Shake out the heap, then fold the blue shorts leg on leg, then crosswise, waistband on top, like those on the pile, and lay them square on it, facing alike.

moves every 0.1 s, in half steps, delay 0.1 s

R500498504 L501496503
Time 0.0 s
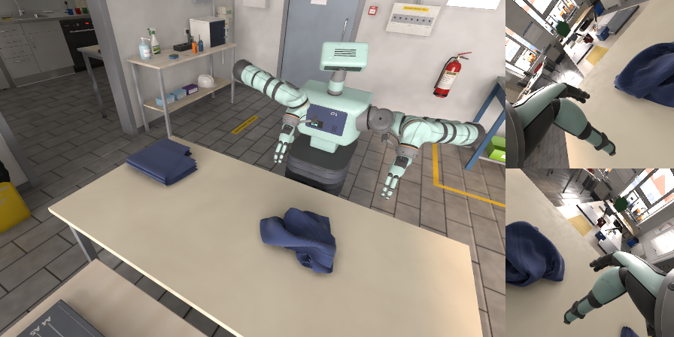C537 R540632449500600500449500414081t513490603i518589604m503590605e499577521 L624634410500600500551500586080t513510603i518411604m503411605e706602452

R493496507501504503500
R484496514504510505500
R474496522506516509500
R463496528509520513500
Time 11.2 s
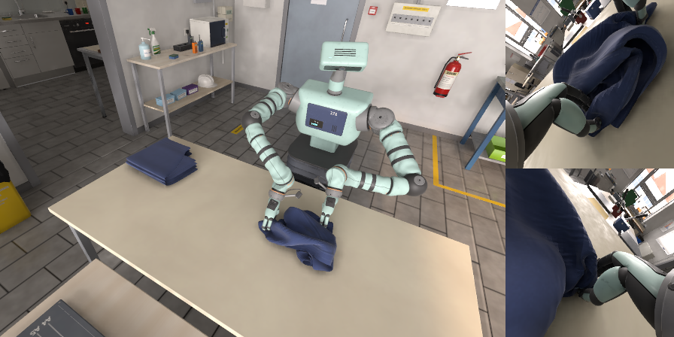C537 R532697419500600499449499414025t513523603i518559605m503562604e509622499 L586696426500600499532501595026t513477603i518440605m504437605e668651437

Rt499485501i500511501 Li500492501
Rt500489501i500509501m500505501 Li500493500m500496500
R499502502t500492500i500507500m500504501 L500502500i500493500m500497500
Rt501499500
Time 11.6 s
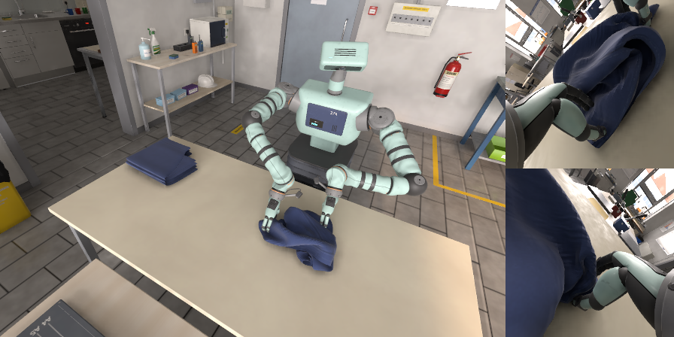C537 R532696419500600499449499414048t512508605i517568605m503568605e509622499 L587696426500600499532501595042t512488604i518434605m503432605e668651437

Rt501505500i501500500m500501501 Lt500497500i500500501m500499500
R499504502t501517498i500491499m500496499 Lt501490499i500506500m500503500
Rt502529494i500481498m500491499 Lt501483497i500511499m500506499
Rt503535489i499476495m500488498 Lt502479496i500514498m500508499
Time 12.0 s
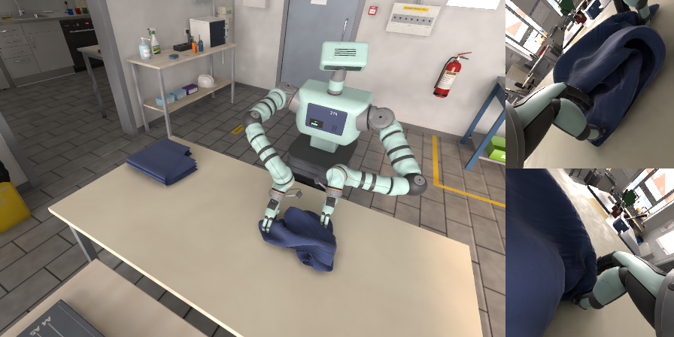C537 R532697419500600499449499414031t513521603i518563605m504565604e509623499 L586696426500600499532501595033t513480604i518436605m503434605e668651437

Ri499480495m500488498 L501504503t502478493i500517496m500509498
Rt501512496i500488497m500492499 Lt501488497i500511498
Rt501505499i500492498m500496500 L500500504t500496500m500505500
Rt500497502i500498500m500500501 Lt499504503i500501501m500501501
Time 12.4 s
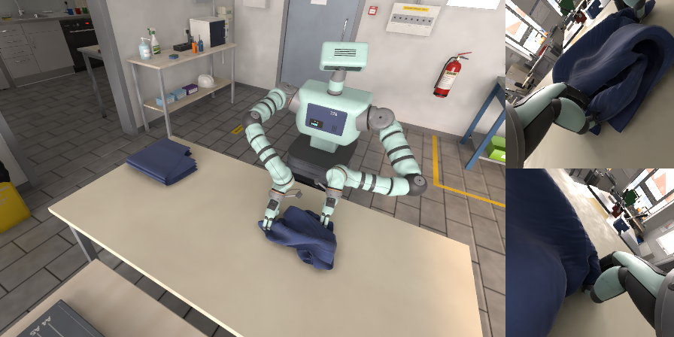C537 R532697419500600499449499414006t514536600i517553603m504555603e509623499 L586697426500600499532501595005t514464600i518448603m504443603e668652437

Rt499487504i500505502m500504502 L501502503t499506503m500501501
Rt499483504i500508502m500506502 L501502503i500500501
Rt499484503i500508502m500506502 Lt499505502i500499501m500501501
Ri501508501m500506501 Lt499505502m500500501
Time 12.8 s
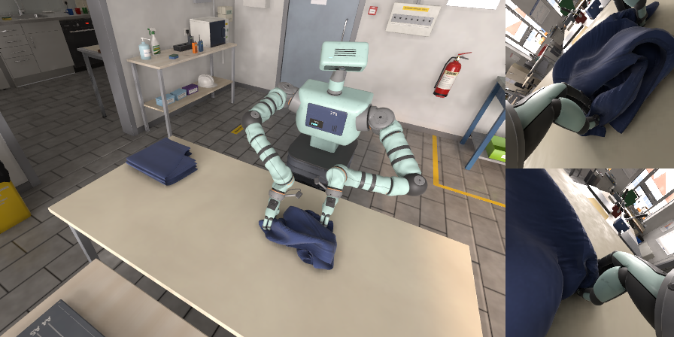C537 R532697419500600499449499414024t513521604i517557605m504558604e509623499 L586697426500600499532501595010t513468602i518448604m504444604e668651437

Rt500497500i501507501m500505501 Li500499501
Ri501506501m500504501 Lt500504501
R499502502t500505500i500502501m500501501
Rt501512498i500495499m500498500 L501502503t500505501i500497501
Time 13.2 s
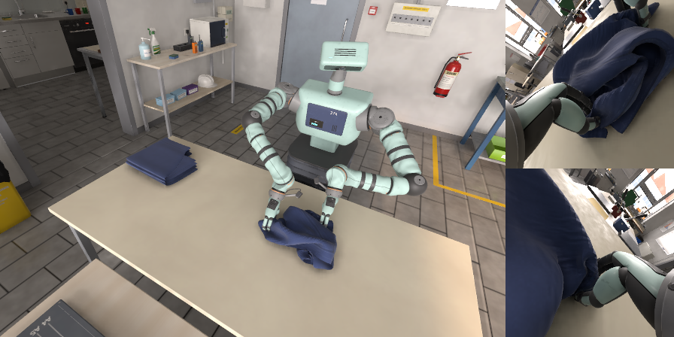C537 R532696419500600499449499414030t513518604i518560605m504561605e509622499 L586696426500600499532501595012t513470603i518448604m504444605e668651437

Rt502521495i499488498m500494499 Lt500507501i500495501m500499500
Rt502525491i499484495m500492497 Lt500508501i500495501
Rt501515495i500489497m500494499 Lt500508501i500494501m500498500
Rt500505499i500495499 Lt500506501i500494501
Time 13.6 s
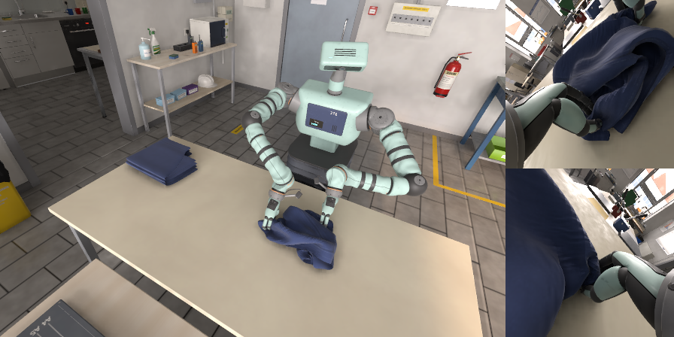C537 R532697419500600499449499414006t514535601i517552603m504554603e509623499 L586696426500600500532500595019t513477604i518447605m503443605e668651437

Rt500499501i500498500m500500501 Lt500505501i500493501m500499501
R501502503t500498501i500499500m500500501 L499500502i500493501
Rt499497501 L500502500
R499504502t499497501i500500501 Li500495501
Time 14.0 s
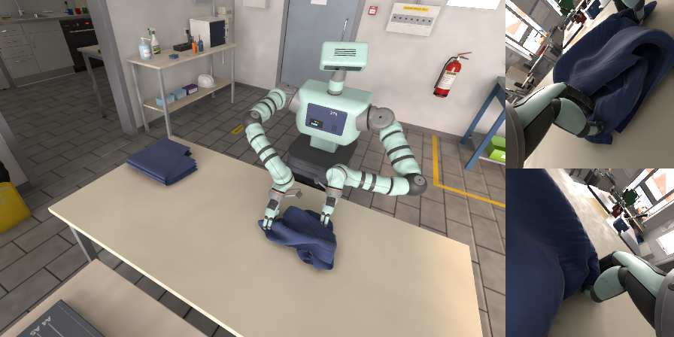C537 R532697419500600499449499414009t513531603i518552604m504554604e509623499 L586696426500600500532500595025t513480605i517443605m503442606e668651437

Rt500497501i500501501m500501501 Lt500498500i500498501m500501500
R501504503t500496501i500502501 Lt500490498i500504499m500503499
Rt500495501i500503501 Lt501481495i500510498m500506498
Rt500495501i500503501 Lt502477492i500514496m500508497
Rt500498501m500502501 Lt503474488i499517494m500510496
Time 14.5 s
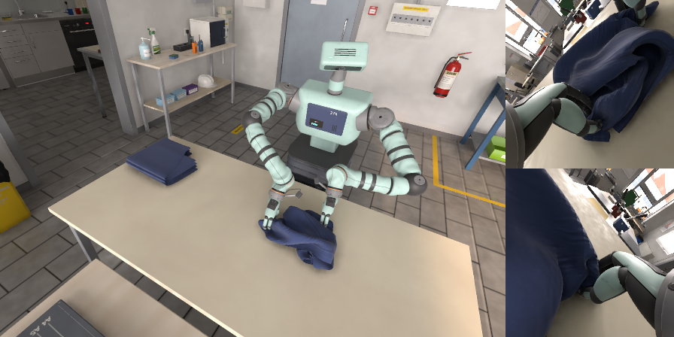C537 R532697419500600499449499414014t513526604i517552604m504554604e509623499 L587696426500600499532500595010t513469602i518447604m503446604e668651437

R501502503t500506499i500499500m500500501 Lt503481490i499515494m500509497
Rt501515496i500495499m500498500 Lt502485493i499512495m500506498
Rt502520493i500491497m500495499 L501502503t502488495i500510496m501505499
R501504503t501514495 L501502503t502491497i500509497m501504499
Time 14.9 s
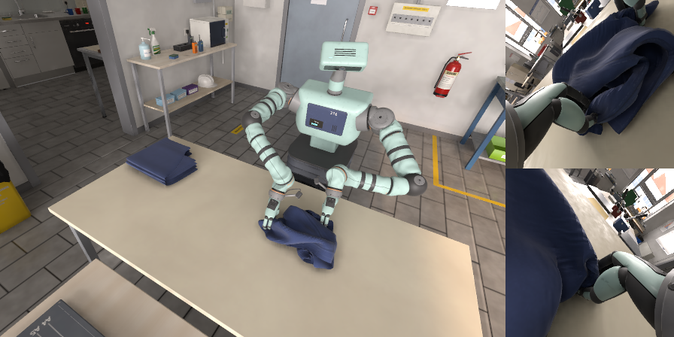C537 R532697419500600499449499414008t513531603i517551604m504553604e509622499 L586697426500600500532500595000t513463600i517450603m503450604e668652437

Rt501508497i500494498m500497499 Lt501496499i501506499m500503500
Rt501513495i500491497m500496499 Lt501491497i500509498m500505499
Rt502517493i499488496m500495498 Li500510497
Rt503525487i499483493m500492497 Lt502482492i499515494m501508497
Rt504529482i499479490m500490495 Lt503479489i499517493m500510496
Rt505530482m500489496 Lt504474485i499521490m500512495
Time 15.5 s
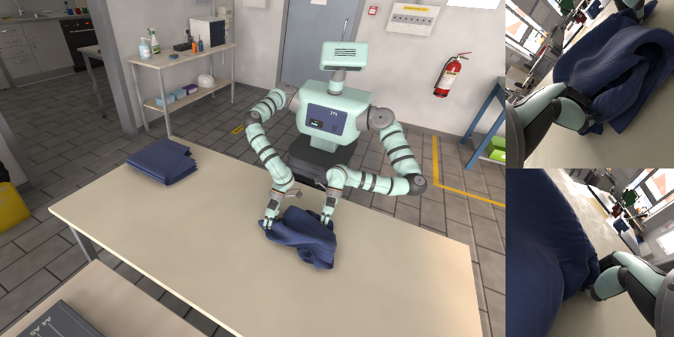C537 R532697419500600499449499414004t513534602i517550604m503551604e510623499 L586696426500600499532501595000t513463602i516450604m504450605e668652437

Ri499478490 L501502503t505473483i500522489m500513494
Rt505530482 Lt505472483i501523489
R498504503t505531481i500477489m501489495 L499502502i499523488
Lt504472482m502512494
Rt505532480m502489495 Lt504471482i498524488m503513494
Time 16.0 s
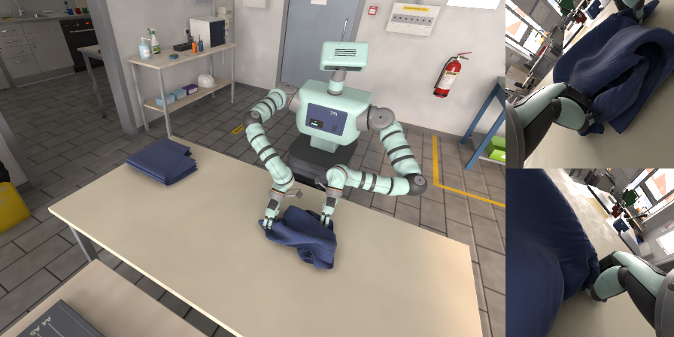C537 R532697419500600499449499414003t513534603i517549604m502550604e509623499 L587696426500600499532501595000t514463602i518450605m501452605e668651437

hold
hold
Rm500489495
hold
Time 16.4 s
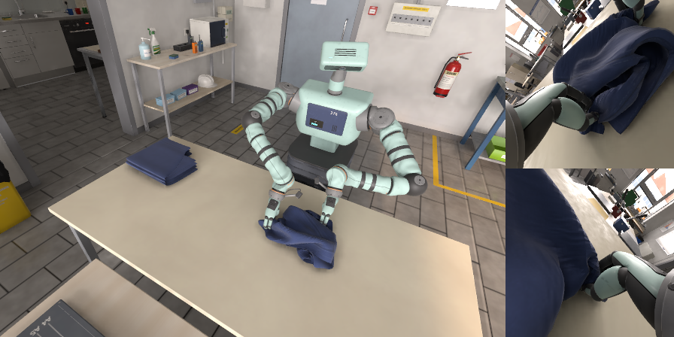C537 R532697419500600499449499414003t513534603i517549604m504549604e509623499 L587696426500600499532501595000t515463602i519450605m506452605e668651437

Ri500477488 Lm498513493
hold
hold
Li497525487
hold
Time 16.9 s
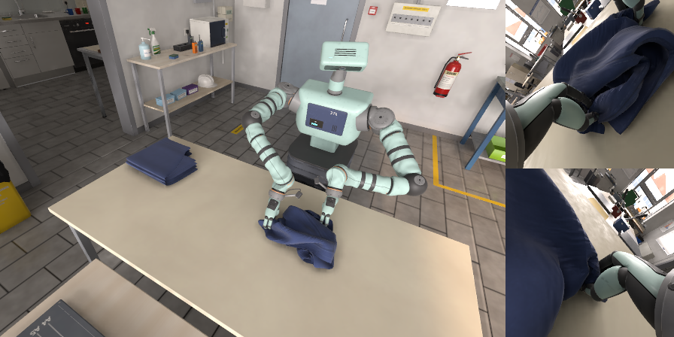C537 R532697419500600499449499414003t513534603i517549604m504549604e509623499 L587696426500600499532501595000t515463602i519450605m502454605e668651437

hold
R498486503 L500484500500500500500
R497464505 L500464496499502502500
R496438507499500502500 L501438491497502501500t503471481
R495418508496498502500 L504420491496502502500t503471481
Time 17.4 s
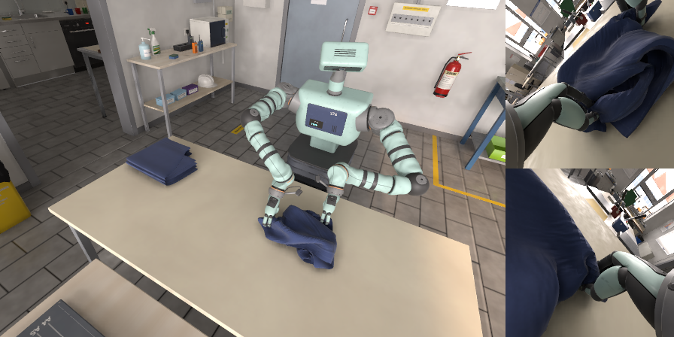C537 R531690419499600499449499414003t513534603i517549604m504549604e507617500 L587689424499600499533501594000t515462602i519450605m502455604e669648435

R495412508495500504500 L506414487494504501500
R493412507495500504500 L504414486494504501500
R490414508495500504500 L505416482493506503500
R490416508493500503500 L504416479493506503500i497526487
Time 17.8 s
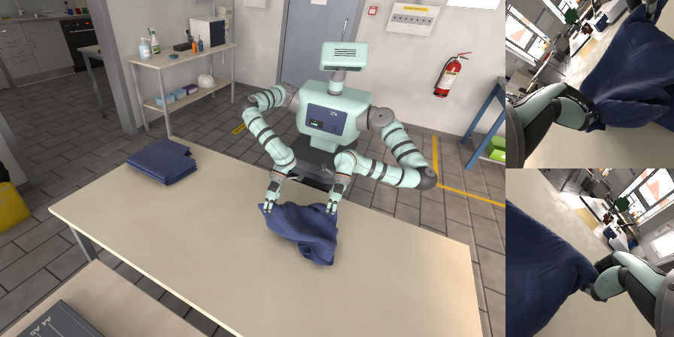C537 R529671420496600495449494414003t513534603i517549604m504549604e504604503 L588671420497600494536506593000t515462602i519450605m502456604e671637432

R489416510493500503500 L505416477492506502500
R486418510493500503500 L505416477491508503500t503471481m502510495
R486418510492500505500e488464523 L505418477491508503500
R486418510491500506500 L506420475491508503500t503470481
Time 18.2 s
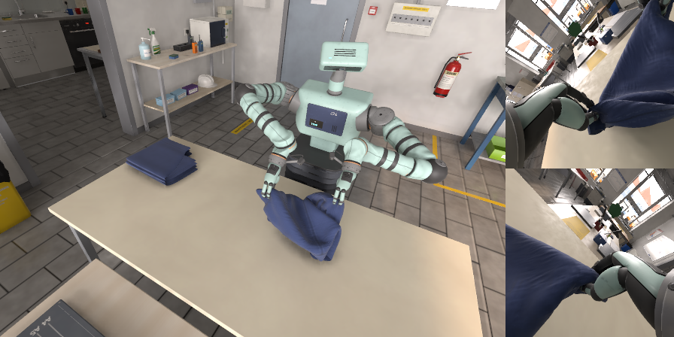C537 R526653422494599489450487414003t513534603i517549604m504549604e501594508 L589653414494599488541513590000t515462602i519450606m501458603e674628431

R486418510491500506500 L507420474490508505500i497527486
R486420510491500506500 L507418474490508505500
R485420512490500505500 L507420474490508505500t503470480m503508495
R485420512490500505500 L506420473488506507500
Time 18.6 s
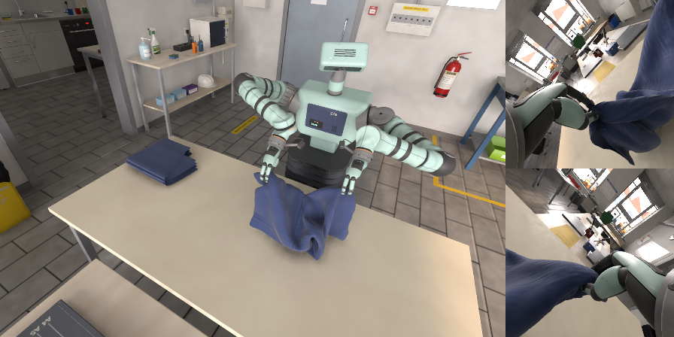C537 R523636423489598482451479416003t513534603i517550605m504549604e500585514 L590636408490598482546521586000t515462602i519450606m502458603e677620431

R486420510490500505500 L503418473488506507500m502509495
R489418510488500507500 L502418475488506507500
R490418508488500507500 L501420477488504507500t500470480i497528485
R490418508488502507500 L500418478488500507500
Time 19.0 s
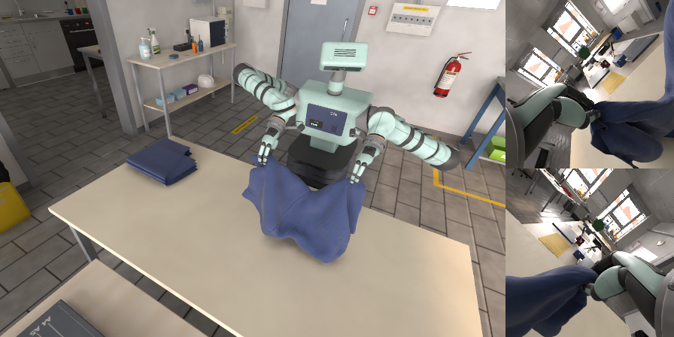C537 R520618424484595474452470418003t513535603i517550605m504549604e500577520 L591618401484595474548531582000t519462602i519450606m506459603e677614431

R492418509488500507500 L497416479486500507500
R493418507488500507500 L496418481486500507500
R493418507486500507500 L496418481487500509500
R494418506486500507500 L496418481487500509500
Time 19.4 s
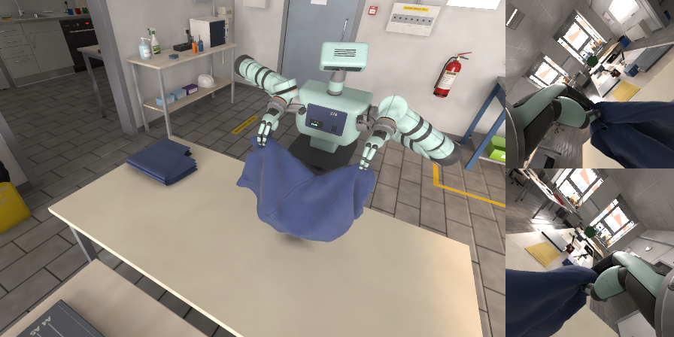C537 R519600425479591465454459421003t513535602i517550605m504550604e501571524 L590600395479591465546541579000t519461602i518450606m506459602e674608430

R494416506486500507500 L496418481486500507500
R494418506485500509500 L494418480485500509500
R494418506485500509500 L493418481485500509500
R494416506485500509500 L492418483483498508500
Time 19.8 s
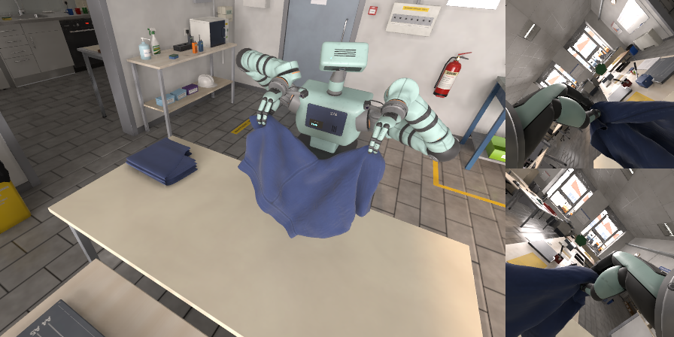C537 R517582425474586456457448426003t513535602i517550605m504550604e503566528 L588582390473586456544551574000t519461602i518450606m506459602e668603430

R496418507485500509500 L492416483482498510500
R497422505485500509500 L494420484484500511500
R498434503486500507500t505531481 L494436487487500509500
R500452504490500505500i500476488 L495454492490500505500
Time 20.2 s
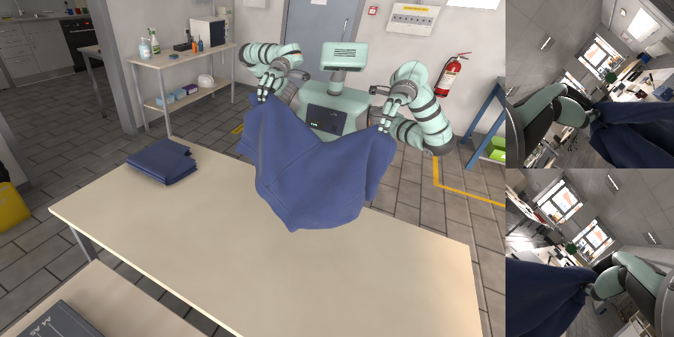C537 R516566425468579447460438432002t513535602i517550605m504550604e505562530 L587566385468579447540562568000t519461602i518450606m506459602e662598429

R500474504 L497474498
hold
Ri500475487m501488494
L501496506499500502500
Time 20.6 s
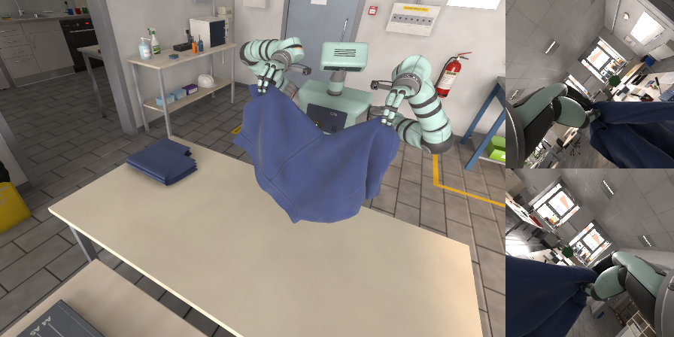C537 R516563425468577445461436433002t513535602i517550605m504550604e506561530 L586563384467577445539564566000t519461602i518450606m506459602e661597429

hold
hold
hold
hold
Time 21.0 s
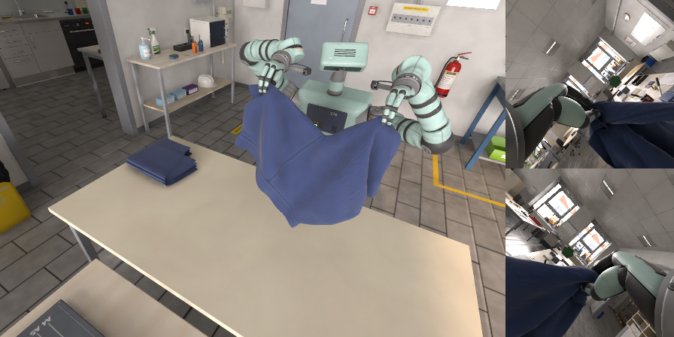C537 R516563425467577445461436433002t514535602i517550605m505550605e506561530 L586563384467577445539564566000t519461602i518450606m506459602e661597429

hold
hold
R501496506
L501496506
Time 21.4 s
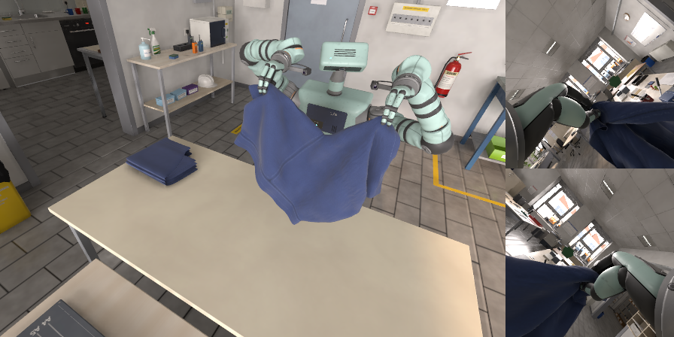C537 R516563425468577445461436433002t514535602i517550605m505550605e506561530 L586563384467577445539564566000t519461602i518450606m506459602e661598429

hold
hold
hold
hold
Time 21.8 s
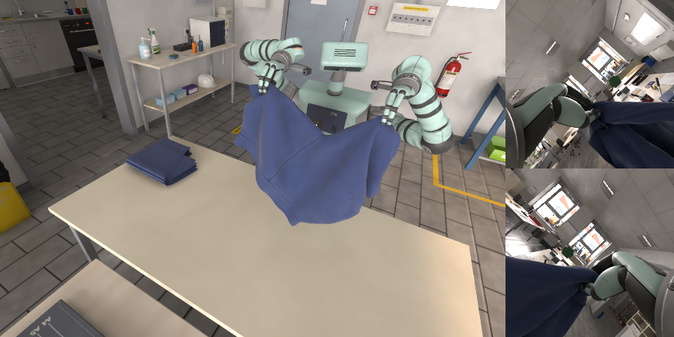C537 R516563426468577445461436433002t514535602i517550605m505550605e506561530 L586563384467577445539564566000t519461602i518450606m506459602e661598429

hold
hold
hold
hold
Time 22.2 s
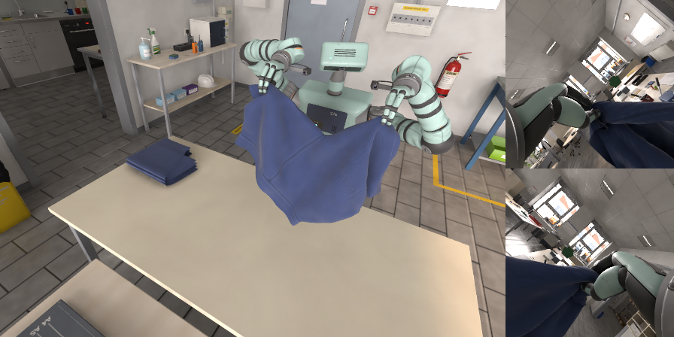C537 R516563425468577445461436433002t514535602i517550605m505550605e506561530 L586563384467577445539564566000t519461602i518450606m506459602e661598429

hold
hold
hold
hold
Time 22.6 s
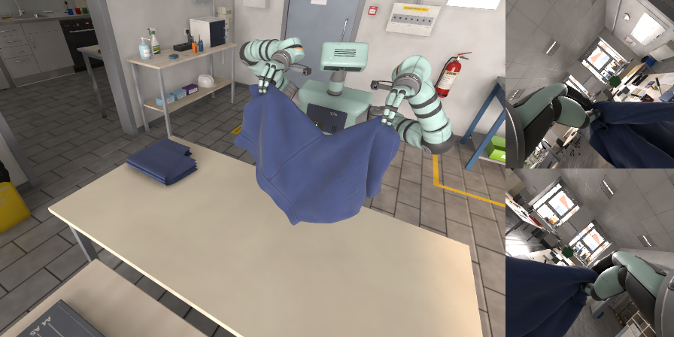C537 R516563425468577445461436433002t514535602i517550605m505550605e506561530 L586563384467577445539564566000t519461602i518450606m506459602e661598429

hold
hold
hold
hold
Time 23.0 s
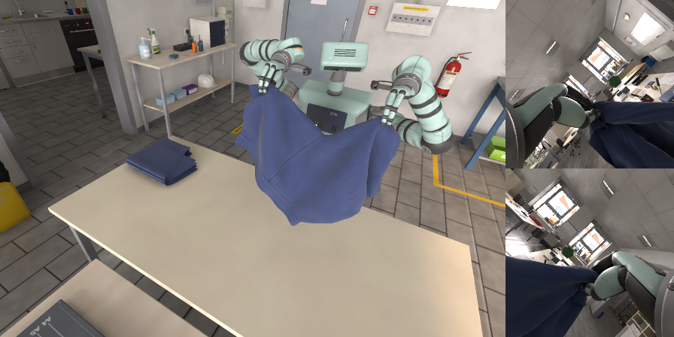C537 R516563425468577445461436433002t514535602i517550605m505550605e506561530 L586563384467577445539564566000t519461602i518450606m506459602e661598429

hold
hold
hold
hold
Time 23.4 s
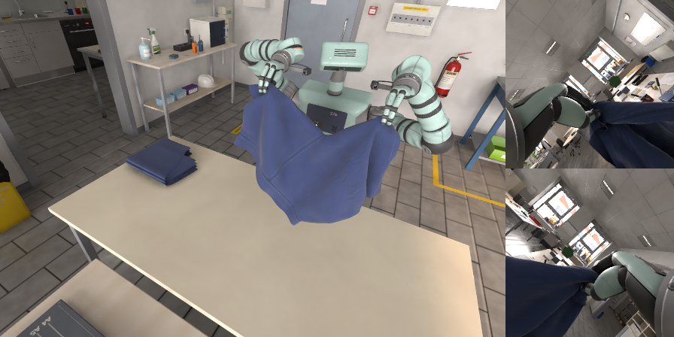C537 R516563425468577445461436433002t513535602i517550605m505550605e506561530 L586563384467577445539564566000t519461602i518450606m506459602e661598429

hold
hold
hold
hold
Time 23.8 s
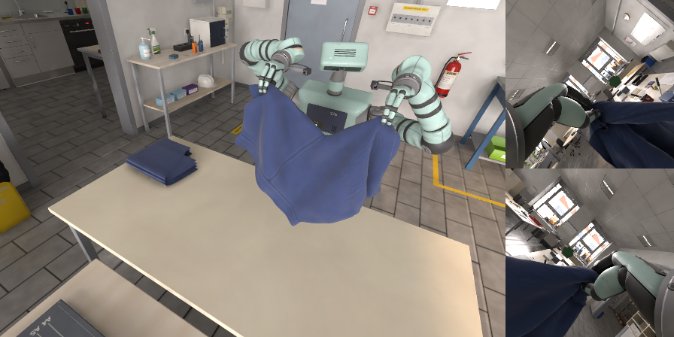C537 R516563425468577445461436433002t513535602i517550605m505550605e506561530 L586563384467577445539564566000t519461602i518450606m506459602e661598429

hold
hold
hold
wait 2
R485440476 L484440478
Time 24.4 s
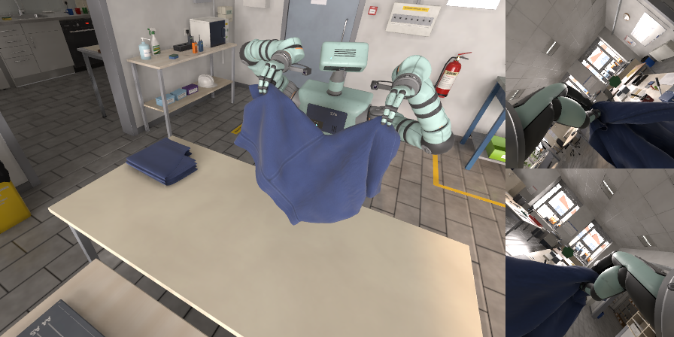C537 R516563425468577445461436433002t513535602i517550605m505550605e506561530 L586563384467577445539564566000t519461602i518450606m506459602e661598429

R467382448 L467384448
R470400457 L470400457
R486456484 L485454486
R509522520 L510522518
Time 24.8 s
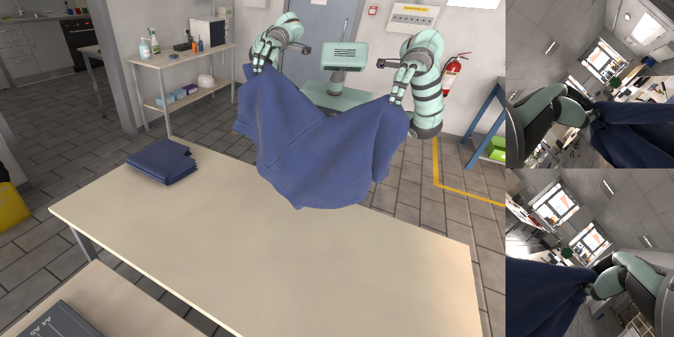C537 R511546417468578446461437433002t513535602i517550605m505550605e516559521 L581546376467577446539563567000t519461602i518450606m506459602e646585433

R529586552e435516546 L531586551
R534602558e437522543 L534602558
R521558535m499488494e470514521 L521558535
R499494502 L501492503
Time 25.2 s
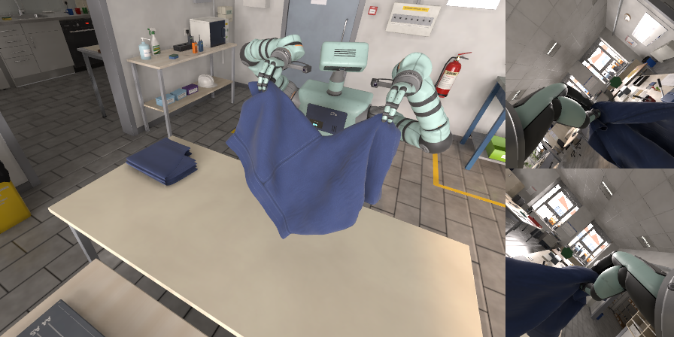C537 R516563425467577445461436434002t513535602i517550605m505550605e505562530 L586562385467576444538565566000t519461602i518450606m506459602e661598429

R477426469 L478426467
R466388450 L464388448
R475418465 L474418467
R493474496 L493474496
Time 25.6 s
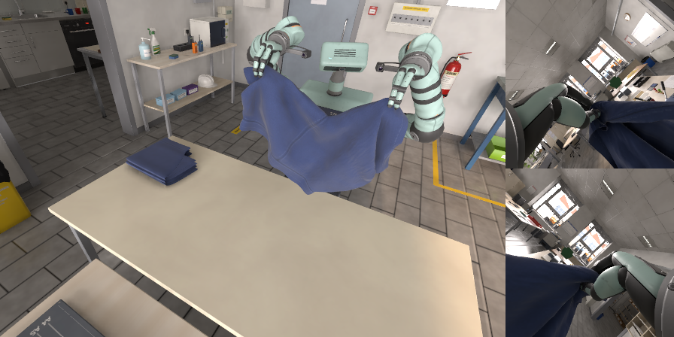C537 R511546417468578446460437433002t513535602i517550605m504550605e516560521 L581546376467577446539563567000t519461602i518450606m506460602e646585433

R518542531 L519544529
R534600558 L537600557
R530592553 L530592553
R514542526 L513542528
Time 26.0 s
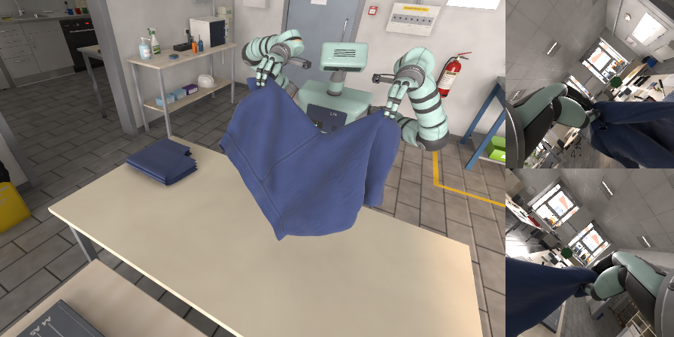C537 R516562425467577445461436434002t513535602i517550605m504550604e506561530 L586562384467576444538565566000t519461602i518450606m506460602e659598429

R502508508
hold
hold
hold
